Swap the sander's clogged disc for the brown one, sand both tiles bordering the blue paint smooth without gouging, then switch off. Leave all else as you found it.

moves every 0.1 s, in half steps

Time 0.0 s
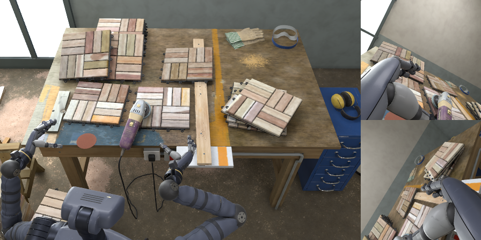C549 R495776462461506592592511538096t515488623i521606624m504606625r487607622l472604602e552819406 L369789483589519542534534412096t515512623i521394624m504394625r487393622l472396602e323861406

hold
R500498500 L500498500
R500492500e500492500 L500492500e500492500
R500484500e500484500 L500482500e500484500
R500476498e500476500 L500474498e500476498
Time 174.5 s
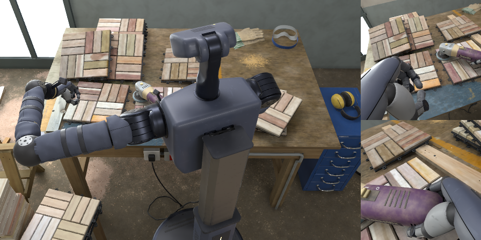C549 R481829556456575549581510557040t514511627i520572625m504559627r488558622l473560609e559790499 L393766509547588501503500400000t518463606i519444608m506456574r490460566l479461560e387717406

R572496488504512502500e543514475
R570494490504514502500e545510481
R569494492504514502500
R569496492504514500500
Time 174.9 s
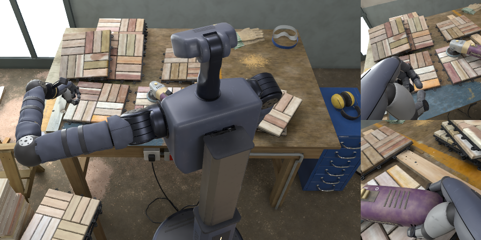C549 R496829555461575553586511550039t513511627i521571625m504558625r488558622l472560609e570793494 L393766509547588501503500400000t518463606i519444608m506456574r490460566l479461560e387717406

R569494492506514503500
R569494492506514503500t505524499m500489495
R569492494504514500500
R567494494504516500500e528506465
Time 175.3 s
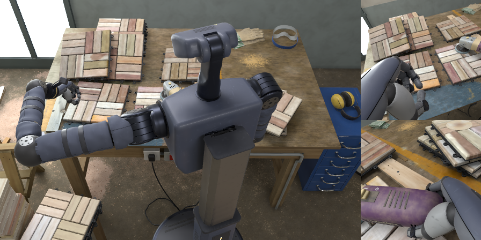C549 R511828553465575556590511541039t513510627i521571625m503557625r488558622l472560609e580793490 L393765508547588501503500400000t518463606i519444608m506456574r490460566l479461560e387717406

R567496494506516503500e519510444
R567494494506514503500e516508435
R567494494506514501500e514502445
R559494495504514500500e516498470
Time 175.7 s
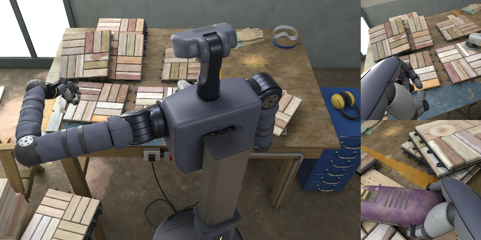C549 R526828553471575559594511532039t513510627i521571625m503557625r488558622l472560609e585795478 L393765508547588501503500400000t518463606i519444608m506456574r490460566l479461560e387717406

R511494505504504500500e494500499
R460494515506494501500e470502529
R431494518506488501500e457502539
R431494520504488500500
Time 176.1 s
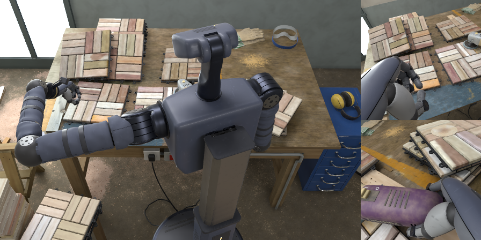C549 R521829555470575559593510534039t514511627i520572625m503557625r488558622l472560609e582795481 L393766509547588501503500400000t518463606i519444608m506456574r490460566l479461560e387717406

R433492520504488500500
R435492521504488500500
R435492523504488502500
R433494524504486502500
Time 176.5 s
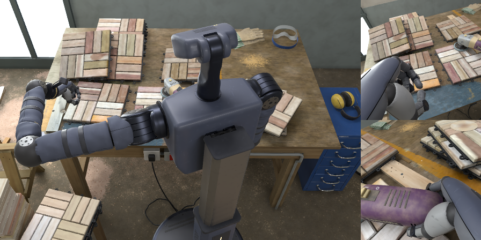C549 R507829560465575556590511543039t514511627i520572625m503557625r488558622l472560609e572795486 L393765508547588501503500400000t518463606i519444608m506456574r490460566l479461560e387717406

R429492524506486501500e447490536
R429492524506488501500
R429492524504488502500
R429492524504486502500
